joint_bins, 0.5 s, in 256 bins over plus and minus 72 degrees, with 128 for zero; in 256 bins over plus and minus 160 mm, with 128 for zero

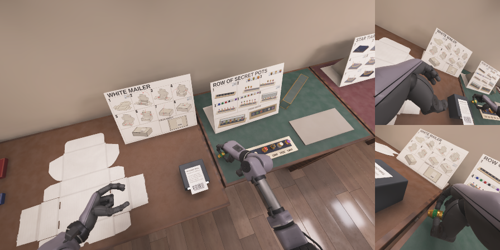R joints -8 15 96 43 -42 -24, 464 -277 42, 19 24 -95, 94 25 25, 9, tips 15 28 108, 22 60 110, 5 45 63, -12 43 56, -28 40 51. L joints -26 23 134 52 -51 52, 369 171 236, 8 -90 -43, -95 -19 23, 48, tips 15 -15 124, 23 -78 125, 5 -78 125, -11 -40 66, -27 -38 59. Torso joints 581. Base. Head -17 60. Camera 223 -20 877, 47 -15 -87, -30 -96 0

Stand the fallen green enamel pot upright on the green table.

124 134 129 144 133 58 0 128 131 127 128 125 126 128 128 128 128 128 128 128 128 128 128 128 128 128 128 128 127 128 128 128 128 128 128 128 128 128 128 128 128 128 128 128 128 128 128 128 128 128
